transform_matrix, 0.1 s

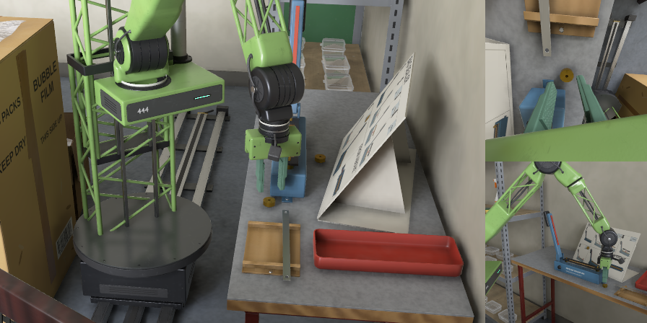R 823 -74 42, 0 0 -100, -34 -94 0, 37. Base. Camera 1802 -841 757, -72 51 -46, 57 82 2
matrix: 0.939 -0.345 0.000 0.823 -0.345 -0.939 -0.004 -0.074 0.001 0.003 -1.000 0.042; gripper: 0.037
base: 0.000 0.000 0.000

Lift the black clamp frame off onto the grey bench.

matrix: 0.925 -0.378 0.043 0.814 -0.376 -0.926 -0.031 -0.061 0.051 0.013 -0.999 0.081
